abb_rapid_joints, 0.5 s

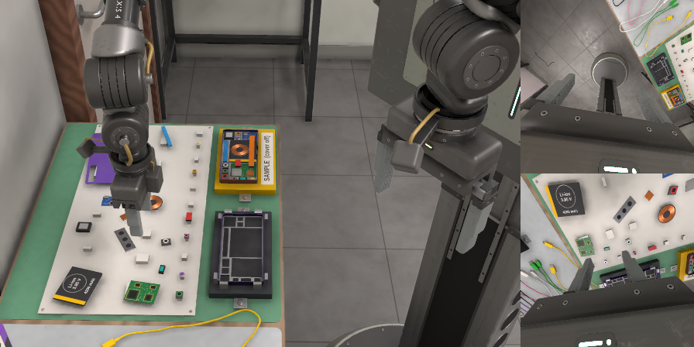R joints 96 44 -124 103 -60 -2 13, 488 -349 134, 0 0 -100, -72 -69 0, 52. L joints 129 21 -93 129 -74 35 -158, 368 120 445, 0 0 -100, 0 -100 0, 110. Torso joints 864. Base. Camera 840 398 957, -48 -57 -67, -77 63 1
T_ROB_R: MoveAbsJ [95.8,44.1,-123.9,103.2,-60.1,-2.3,13.3], vmax, fine, tool0;
T_ROB_R: g_MoveTo 52.3;
T_ROB_L: MoveAbsJ [128.9,21.0,-92.9,129.4,-74.0,34.8,-157.5], vmax, fine, tool0;
T_ROB_L: g_MoveTo 110.0;
Set_torso [863.9];
Set_base [0.0,0.0,0.0];

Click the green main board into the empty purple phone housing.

T_ROB_R: MoveAbsJ [84.0,31.4,-123.5,87.9,-53.0,-3.9,16.1], vmax, fine, tool0;
T_ROB_L: MoveAbsJ [128.7,21.0,-92.9,129.6,-73.9,34.6,-157.2], vmax, fine, tool0;
Set_torso [865.7];
Set_base [0.1,0.0,0.0];
